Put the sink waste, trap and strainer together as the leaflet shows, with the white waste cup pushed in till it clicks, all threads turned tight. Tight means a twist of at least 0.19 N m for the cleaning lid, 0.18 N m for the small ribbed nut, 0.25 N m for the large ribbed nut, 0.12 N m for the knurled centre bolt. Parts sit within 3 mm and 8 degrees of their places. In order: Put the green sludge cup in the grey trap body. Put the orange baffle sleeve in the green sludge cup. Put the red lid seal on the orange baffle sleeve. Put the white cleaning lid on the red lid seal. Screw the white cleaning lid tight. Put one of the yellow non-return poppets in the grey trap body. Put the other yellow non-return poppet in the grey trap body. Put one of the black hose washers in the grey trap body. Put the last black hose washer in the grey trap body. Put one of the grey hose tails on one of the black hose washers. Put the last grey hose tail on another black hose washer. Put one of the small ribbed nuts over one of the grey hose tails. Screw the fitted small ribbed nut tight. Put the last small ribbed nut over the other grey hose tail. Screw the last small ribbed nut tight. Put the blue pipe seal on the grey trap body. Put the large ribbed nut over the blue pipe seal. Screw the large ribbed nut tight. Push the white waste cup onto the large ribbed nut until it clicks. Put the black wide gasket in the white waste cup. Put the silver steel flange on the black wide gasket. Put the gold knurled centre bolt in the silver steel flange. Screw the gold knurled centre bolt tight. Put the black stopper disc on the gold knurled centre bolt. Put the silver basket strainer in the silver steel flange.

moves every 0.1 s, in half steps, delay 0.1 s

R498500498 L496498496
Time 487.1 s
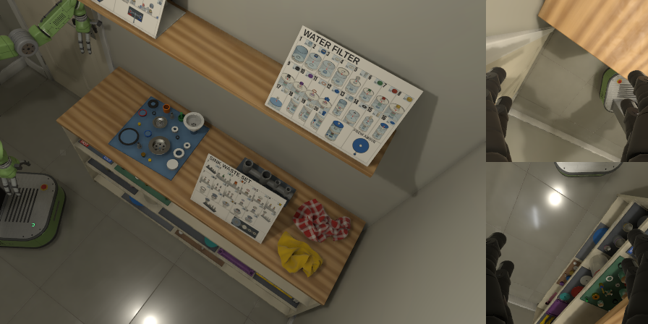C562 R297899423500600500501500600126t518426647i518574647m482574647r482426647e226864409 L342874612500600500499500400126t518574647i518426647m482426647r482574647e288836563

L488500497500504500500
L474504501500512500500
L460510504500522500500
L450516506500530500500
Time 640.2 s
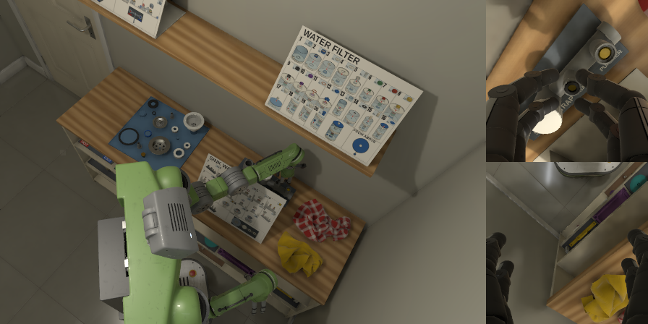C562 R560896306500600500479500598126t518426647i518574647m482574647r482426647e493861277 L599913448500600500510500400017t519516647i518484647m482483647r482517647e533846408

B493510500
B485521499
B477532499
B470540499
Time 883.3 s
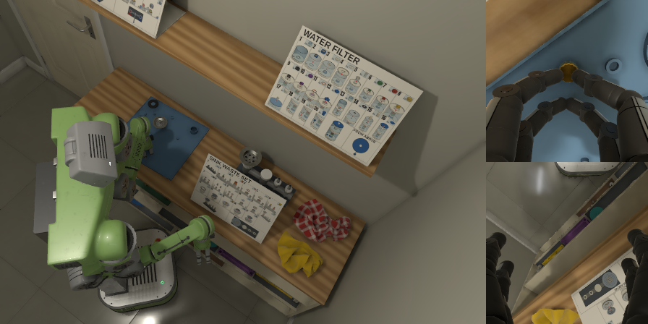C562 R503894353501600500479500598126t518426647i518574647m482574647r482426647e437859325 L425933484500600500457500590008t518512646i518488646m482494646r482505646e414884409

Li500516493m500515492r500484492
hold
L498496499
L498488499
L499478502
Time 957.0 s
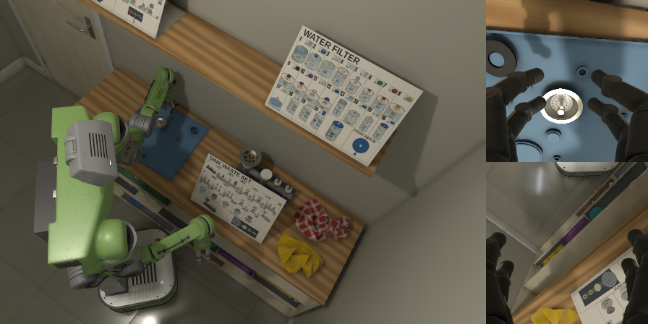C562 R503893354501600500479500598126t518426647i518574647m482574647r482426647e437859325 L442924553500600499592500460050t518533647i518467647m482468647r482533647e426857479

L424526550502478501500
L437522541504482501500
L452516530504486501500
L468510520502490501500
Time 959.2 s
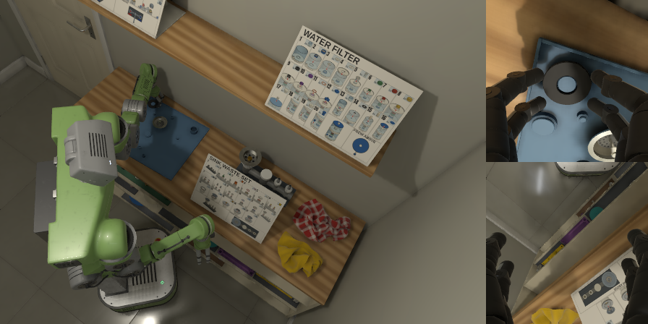C562 R503893354501600500479500598126t518426647i518574647m482574647r482426647e437859325 L423935566499600500598500478050t518533647i518467647m482468647r482533647e420852491

L499504498
hold
hold
hold
Lt500495500i500505500m500505500r500495500
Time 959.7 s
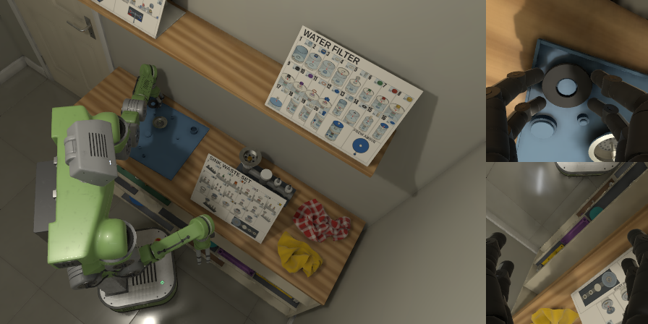C562 R503893354501600500479500598126t518426647i518574647m482574647r482426647e437859325 L423936566500600500598500478050t518533647i518467647m482468647r482533647e420852492

hold
Lt500495500i500505500m500505500r500495500
Lt500494500i500505500m500505500r500494500
Lt500497500i500505500m500505500r500494500
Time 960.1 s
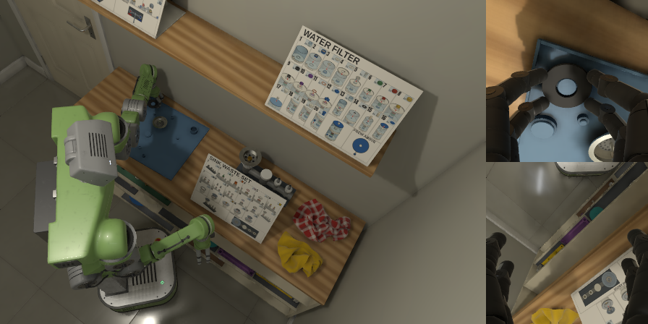C562 R503893354501600500479500598126t518426647i518574647m482574647r482426647e437859325 L423936566500600500598500478041t518528647i518472647m482472647r482529647e420852491

Lt500500499i500505500m500506500r500498500
Lt500498499i500501499m500502499r500498499
Lt500494499i500506498m500506498r500493498
hold
Li500505499
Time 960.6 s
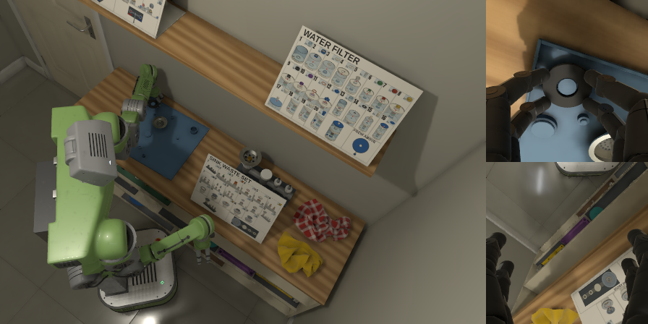C562 R503893354501600500479500598126t518426647i518574647m482574647r482426647e437859325 L423936566500600500598500478035t518525646i518474646m482473647r482527647e420852492

Lt500497499
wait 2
L499490498
L501482496
L511470489
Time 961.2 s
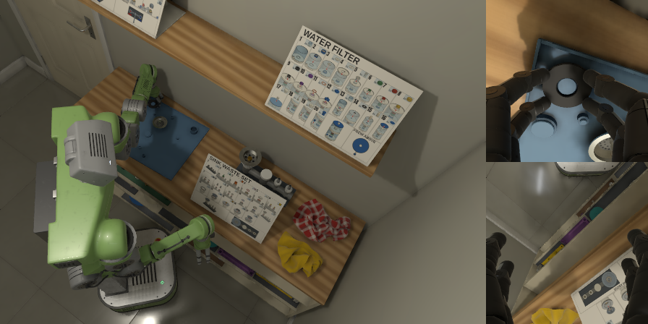C562 R503893354501600500479500598126t518426647i518574647m482574647r482426647e437859325 L423935566500600500598500478035t518525646i518474646m482473647r482527647e420852491

L525462478
L543460464
L561464452
L574466443
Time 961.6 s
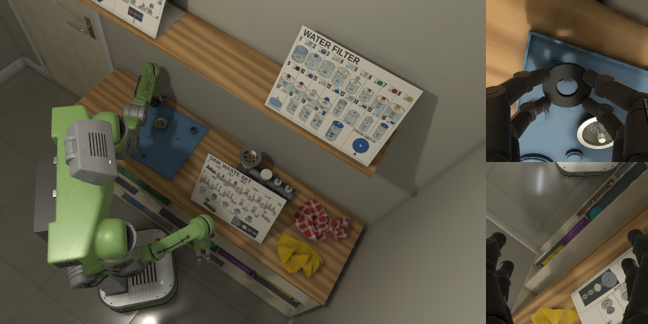C562 R503893354501600500479500598126t518426647i518574647m482574647r482426647e437859325 L429928562500600500598500478035t518524646i518474646m482473647r482527647e422855485

L581466439498498499500
L585466438
L585468438
L583468438
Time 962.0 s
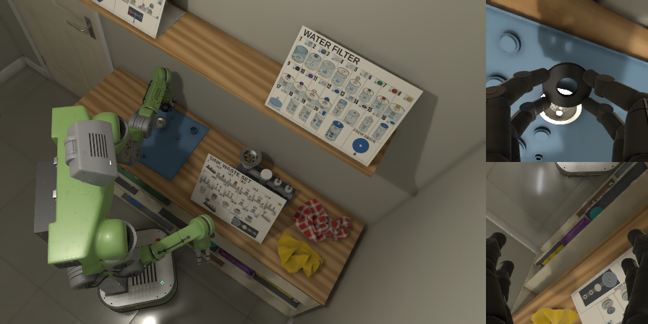C562 R503893354501600500479500598126t518426647i518574647m482574647r482426647e437859325 L448921548500600501598500479035t518524646i518474646m482473647r482527647e430860472

L583466438498498499500
L583466438
L586466436
L586468436
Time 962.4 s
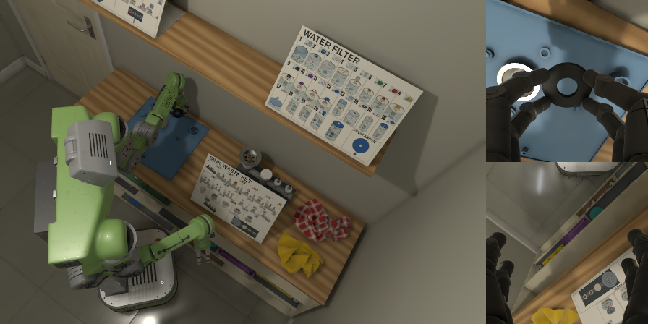C562 R503893354501600500479500598126t518426647i518574647m482574647r482426647e437859325 L463915537500600501598500480035t518525646i518474646m482473647r482527647e434860466

L585468438500498500500
L583470438
L584472436
L583472438
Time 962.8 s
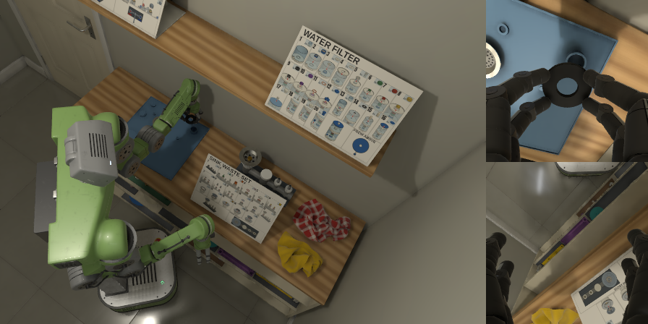C562 R503893354501600500479500598126t518426647i518574647m482574647r482426647e437859325 L482908524499600501598501481035t518525646i518474646m482473647r482527647e441859460

L583470438498498499500
L584470436
L584472436
L585472438
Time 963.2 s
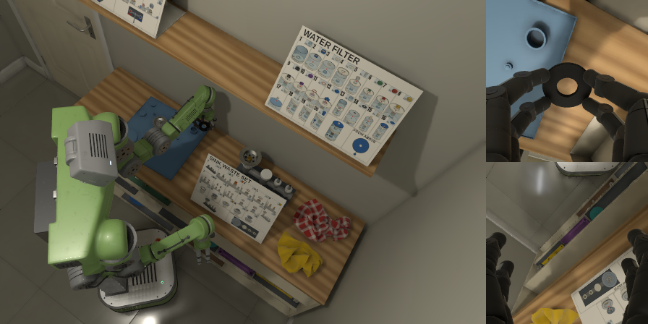C562 R503893354501600500479500598126t518426647i518574647m482574647r482426647e436859325 L502902509499600500598501482035t518525646i518474646m482473647r482527647e451856455

L583472438501498498500
L583474438
L584474436
L584474436
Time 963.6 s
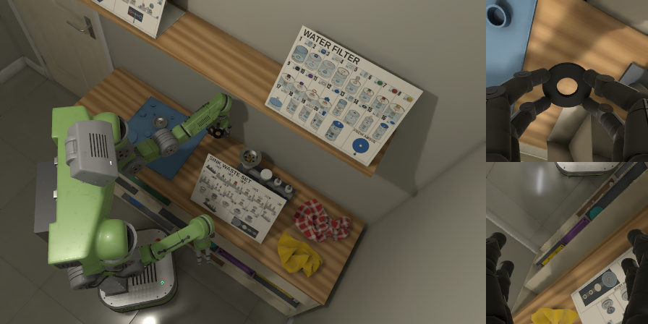C562 R503893354501600500479500598126t518426647i518574647m482574647r482426647e436859325 L518897498499600501599501483035t518525646i518474646m482473647r482527647e459853453

L584476436498498499500
L584484436
L583490438
L580496441
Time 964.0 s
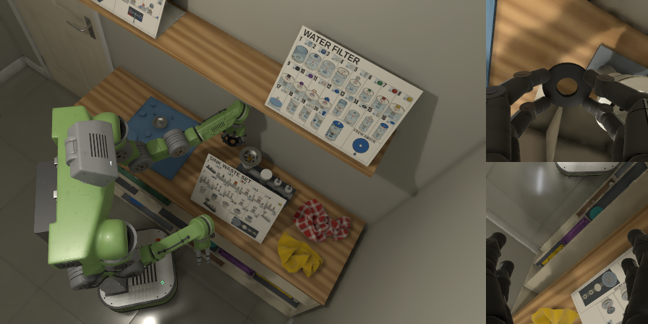C562 R503893353501600500479500598126t518426647i518574647m482574647r482426647e436859325 L539893483498600500599502484035t518525646i518474646m482473647r482527647e474846449

L574500443501498496500
L561502452
L547504465
L529508477
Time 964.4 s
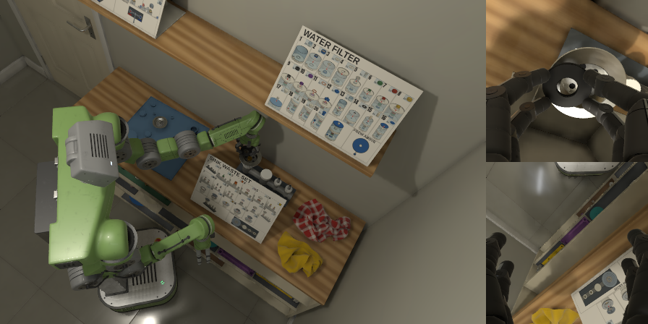C562 R503893353501600500479500598126t518426647i518574647m482574647r482426647e436859325 L553893473499600500599501485035t518525646i518474646m482473647r482527647e482843446

L516510488
hold
hold
hold
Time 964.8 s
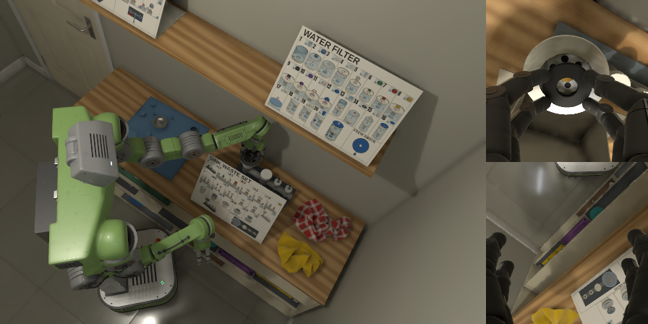C562 R503893353501600500479500598126t518426647i518574647m482574647r482426647e436859325 L558895470499600500599501485035t518525646i518474646m482473647r482527647e485841445

hold
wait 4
L496498499
hold
hold
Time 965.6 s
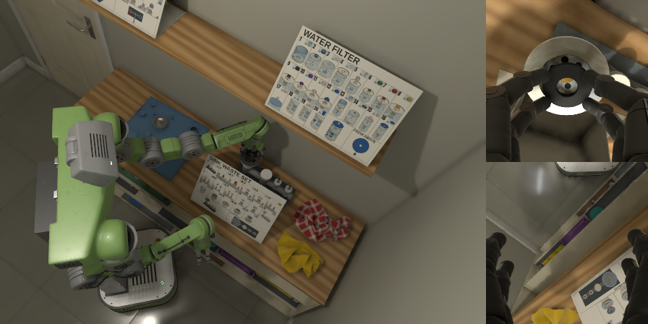C562 R503893353501600500479500598126t518426647i518574647m482574647r482426647e436859325 L558895470500600500599500484035t518525646i518474646m482473647r482527647e485841445

L496502499
L496508499
L498512499
L498514499
L496510499
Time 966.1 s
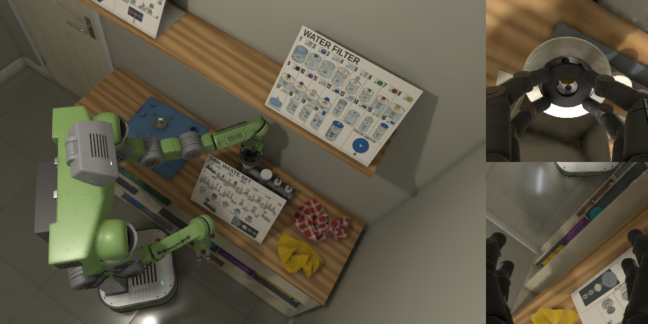C562 R503893353501600500479500598126t518426647i518574647m482574647r482426647e436859325 L558897470500600500599500484035t518525646i518474646m482473647r482527647e485842445

L496506499
hold
hold
hold
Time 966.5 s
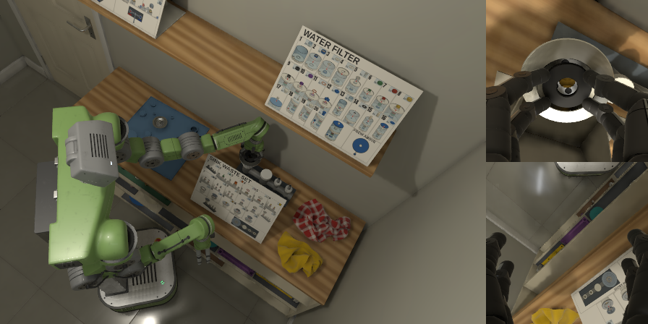C562 R503893353501600500479500598126t518426647i518574647m482574647r482426647e436859325 L558899470500600500599500484035t518524646i518474646m482473647r482527647e485843445

L498498499500498500500i500505499r500494499
Lt500501500i500502499m500502499r500497499
Lt500503500i500499500m500499500r500501500
L496496499500502500500t500504500i500498500m500498500r500502500
L499492498t500505500i500497500
